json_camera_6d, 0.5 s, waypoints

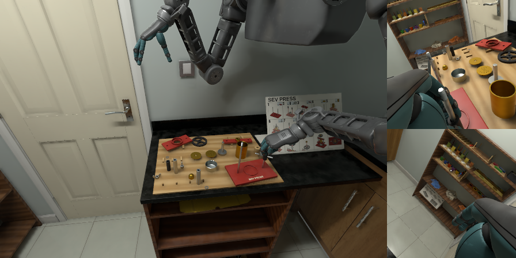R -149 -263 684, 2 86 52, -94 19 -28, 96, tips 15 -12 123, 21 106 124, 4 106 125, -13 107 122. L 316 94 765, -8 67 74, 98 -8 18, 9, tips 16 -33 124, 24 -57 125, 6 -57 125, -10 -43 56. Base. Camera 1465, -2 -86 -51
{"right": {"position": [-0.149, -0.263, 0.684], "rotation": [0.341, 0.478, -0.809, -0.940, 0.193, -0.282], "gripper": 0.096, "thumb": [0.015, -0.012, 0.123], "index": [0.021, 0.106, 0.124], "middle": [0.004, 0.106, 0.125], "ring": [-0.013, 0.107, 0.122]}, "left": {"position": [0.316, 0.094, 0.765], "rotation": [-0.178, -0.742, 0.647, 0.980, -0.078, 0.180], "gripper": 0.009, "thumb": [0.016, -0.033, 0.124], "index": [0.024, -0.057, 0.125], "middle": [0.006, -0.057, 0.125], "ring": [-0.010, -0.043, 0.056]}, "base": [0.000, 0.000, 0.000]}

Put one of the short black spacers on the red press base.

{"right": {"position": [-0.150, -0.264, 0.684], "rotation": [0.342, 0.478, -0.809, -0.940, 0.193, -0.283], "gripper": 0.096, "thumb": [0.015, -0.012, 0.123], "index": [0.021, 0.106, 0.124], "middle": [0.004, 0.106, 0.125], "ring": [-0.013, 0.107, 0.122]}, "left": {"position": [0.318, 0.138, 0.791], "rotation": [-0.175, -0.792, 0.585, 0.980, -0.083, 0.180], "gripper": 0.000, "thumb": [0.016, -0.042, 0.121], "index": [0.022, -0.053, 0.123], "middle": [0.006, -0.052, 0.123], "ring": [-0.010, -0.043, 0.056]}, "base": [0.000, 0.000, 0.000]}
